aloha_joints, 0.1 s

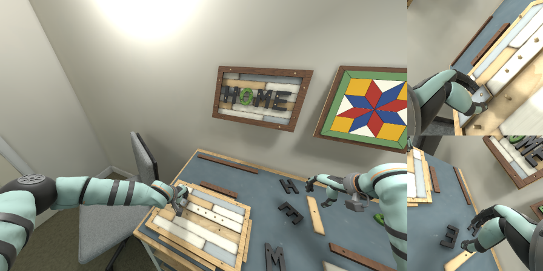R joints 16 39 24 127 98 -133 53, 410 -373 206, 0 0 -100, 99 17 0, 41, tips 13 12 105, 18 66 106, 3 67 105. L joints 75 48 -94 103 46 -52 88, 500 93 36, 2 0 -100, -90 43 -2, 29, tips 13 -18 104, 18 -60 105, 3 -60 105. Torso joints 272. Base. Head 0 27. Camera 136 -1 621, 84 0 -54, 0 -100 0
[1.305, 0.845, -1.636, 1.799, 0.808, -0.914, 1.536, 0.36, 0.013, -0.018, 0.104, 0.018, -0.060, 0.105, 0.003, -0.060, 0.105, 0.278, 0.678, 0.416, 2.212, 1.713, -2.313, 0.926, 0.51, 0.013, 0.012, 0.105, 0.018, 0.066, 0.106, 0.003, 0.067, 0.105, 0.272, 0.000, 0.000, 0.000, -0.001, 0.475]

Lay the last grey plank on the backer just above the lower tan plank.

[1.306, 0.846, -1.636, 1.800, 0.809, -0.914, 1.536, 0.18, 0.013, -0.025, 0.103, 0.018, -0.056, 0.105, 0.003, -0.057, 0.105, 0.279, 0.678, 0.416, 2.212, 1.713, -2.313, 0.926, 0.52, 0.013, 0.013, 0.105, 0.018, 0.066, 0.106, 0.003, 0.067, 0.105, 0.272, 0.000, 0.000, 0.000, -0.001, 0.476]
